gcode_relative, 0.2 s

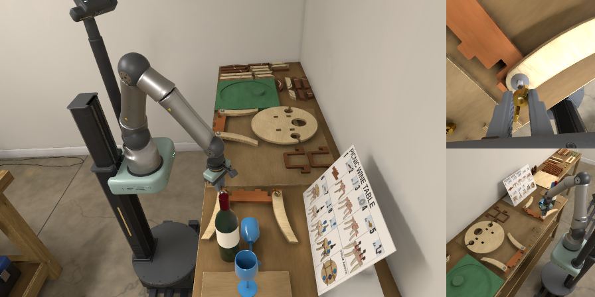R 388 -151 79, 1 10 -99, -60 -79 -8, 16. Base. Camera 501 -976 929, -8 78 -62, 100 4 -8

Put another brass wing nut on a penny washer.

G91 G1 X2.5 Y-2.5 Z-2.5 A0.0 B0.0 C0.0 S0.0
